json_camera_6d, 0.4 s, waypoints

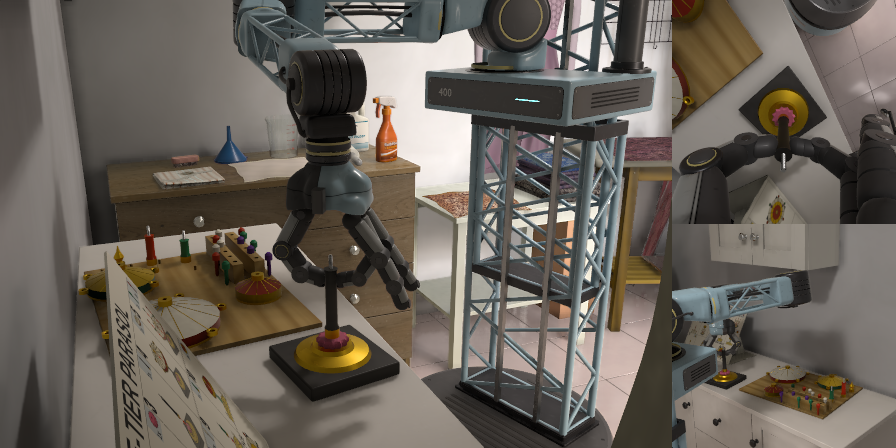R -6 84 918, 2 96 29, 97 5 -22, 11, tips 0 -19 157, 30 107 171, 0 15 158, -30 102 173. Base. Camera 1283, -2 -95 -30
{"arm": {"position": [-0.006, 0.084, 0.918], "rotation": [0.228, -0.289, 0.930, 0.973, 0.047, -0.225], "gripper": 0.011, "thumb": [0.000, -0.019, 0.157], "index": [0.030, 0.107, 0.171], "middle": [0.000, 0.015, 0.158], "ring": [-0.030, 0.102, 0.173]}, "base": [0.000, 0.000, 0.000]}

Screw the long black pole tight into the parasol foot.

{"arm": {"position": [-0.008, 0.086, 0.915], "rotation": [0.784, -0.198, 0.588, 0.620, 0.217, -0.754], "gripper": 0.000, "thumb": [0.000, -0.012, 0.154], "index": [0.030, 0.108, 0.170], "middle": [0.000, 0.004, 0.154], "ring": [-0.030, 0.098, 0.175]}, "base": [0.000, 0.000, 0.000]}
